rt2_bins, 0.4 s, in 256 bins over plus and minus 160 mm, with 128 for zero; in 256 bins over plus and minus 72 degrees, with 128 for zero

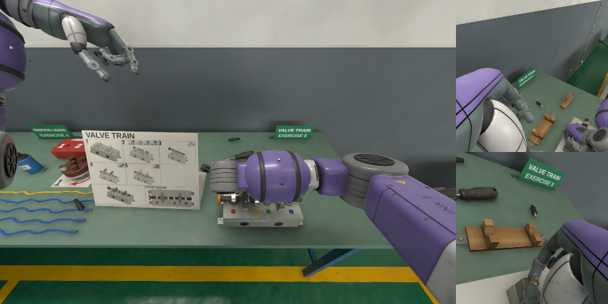R 428 -63 108, 4 -3 -100, 72 -70 5, 0, tips 19 35 106, 20 55 108, 7 45 62, -10 43 56. L 461 223 488, -40 -49 -77, -77 64 0, 25, tips 15 -19 125, 15 -75 125, 6 -43 74, -10 -40 66. Base. Head 0 42. Camera 116 0 576, 74 0 -67, 0 -100 0

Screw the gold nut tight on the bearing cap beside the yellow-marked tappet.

0 129 128 128 128 128 169 245 126 121 130 129 135 131 128 128 128 128 128 128 128 128 128 128 128 128 189 128 128 128 128 128 128 128 128 128 128 128 128 128 128 128 128 128
